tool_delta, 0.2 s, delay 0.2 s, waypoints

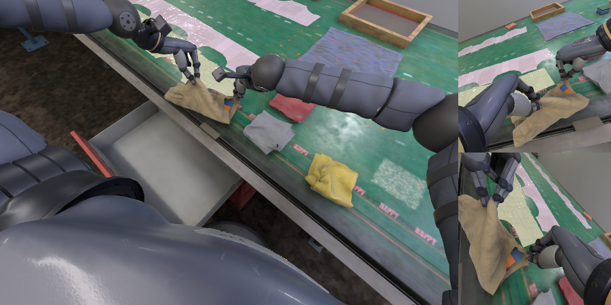R 31 449 451, -14 99 9, -10 -10 99, 0, tips 14 39 125, 25 48 125, 3 46 125, -10 43 56, -22 42 51. L -103 395 465, 26 94 -22, -58 -4 -82, 0, tips 15 -38 125, 25 -47 125, 8 -50 127, -10 -43 56, -22 -42 51. Base. Head 22 62. Camera 1347, 0 88 47, 100 0 0

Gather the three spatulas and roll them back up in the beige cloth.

R499498500500500502500t503520492i496491496m502493496r500500500l500500500 L499500501499500500501t502476490i496509496m496512493r500501500l500500500 B500500500
